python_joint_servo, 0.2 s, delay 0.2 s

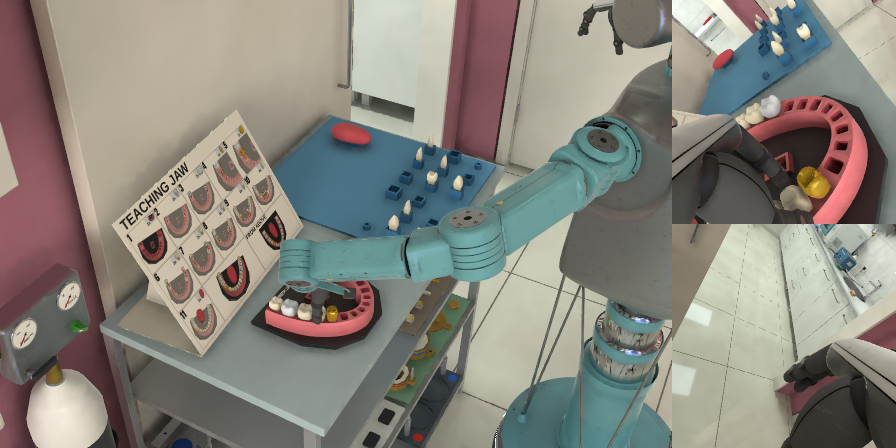R joints 67 74 -28 137 73 -104 61, 400 -330 272, 0 0 -100, 98 -20 0, 96, tips 15 -12 123, 21 106 124, 4 106 125. L joints 111 94 -123 62 135 -73 -96, 328 627 63, -2 3 -100, -62 79 4, 11, tips 16 -27 125, 15 -62 126, 7 -45 66. Torso joints 305. Base. Camera -481 1337 1133, 57 -53 -63, -68 -74 1
right.servo_j([1.172, 1.290, -0.487, 2.383, 1.273, -1.808, 1.064])
right.gripper.move(0.096)
right.move_thumb(0.015, -0.012, 0.123)
right.move_index(0.021, 0.106, 0.124)
right.move_middle(0.004, 0.106, 0.125)
left.servo_j([1.941, 1.646, -2.138, 1.086, 2.348, -1.276, -1.673])
left.gripper.move(0.011)
left.move_thumb(0.016, -0.027, 0.125)
left.move_index(0.015, -0.062, 0.126)
left.move_middle(0.007, -0.045, 0.066)
torso.move(0.305)
base.move(0.000, 0.000, 0.000)

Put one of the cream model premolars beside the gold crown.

left.servo_j([1.952, 1.656, -2.111, 1.093, 2.323, -1.300, -1.653])
left.gripper.move(0.017)
left.move_thumb(0.016, -0.024, 0.125)
left.move_index(0.015, -0.067, 0.125)
left.move_middle(0.007, -0.044, 0.067)
